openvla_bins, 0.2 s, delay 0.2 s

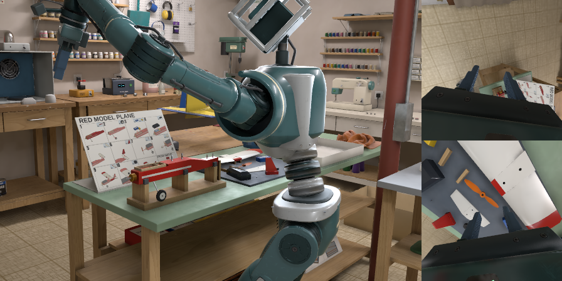R 167 6 2054, 0 99 11, -29 -10 95, 48. L -380 -174 1110, -36 89 27, -33 -39 86, 56. Base. Camera 517, 2 -98 -19

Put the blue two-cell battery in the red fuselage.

154 138 149 134 110 127 112 128 128 128 128 128 128 129 128 128 128
